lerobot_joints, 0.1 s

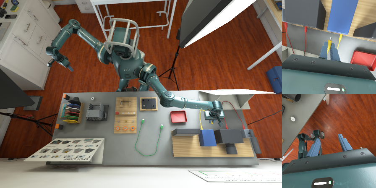R joints 4 123 13 106 127 -96 21, 340 -396 237, 0 0 -100, 0 -100 0, 60. L joints 129 43 76 70 73 72 91, 120 801 167, 9 33 -94, 50 -83 -25, 11. Torso joints 254. Base. Camera 524 491 1143, -30 -24 -92, -53 85 -4
{"right_j1.pos": 4.2, "right_j2.pos": 123.1, "right_j3.pos": 13.2, "right_j4.pos": 106.1, "right_j5.pos": 126.8, "right_j6.pos": -96.0, "right_j7.pos": 20.7, "right_grip.pos": 54, "left_j1.pos": 129.1, "left_j2.pos": 42.7, "left_j3.pos": 76.0, "left_j4.pos": 70.0, "left_j5.pos": 72.9, "left_j6.pos": 71.7, "left_j7.pos": 91.3, "left_grip.pos": 10, "t1.pos": 253.7, "forward.pos": 0.0, "left.pos": 0.0, "turn_left.pos": 0.0}

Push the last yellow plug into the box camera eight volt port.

{"right_j1.pos": 4.2, "right_j2.pos": 123.2, "right_j3.pos": 13.3, "right_j4.pos": 106.1, "right_j5.pos": 126.8, "right_j6.pos": -96.0, "right_j7.pos": 20.8, "right_grip.pos": 54, "left_j1.pos": 130.3, "left_j2.pos": 51.9, "left_j3.pos": 74.1, "left_j4.pos": 57.5, "left_j5.pos": 73.6, "left_j6.pos": 70.3, "left_j7.pos": 94.6, "left_grip.pos": 0, "t1.pos": 253.6, "forward.pos": -0.1, "left.pos": -0.1, "turn_left.pos": 0.0}
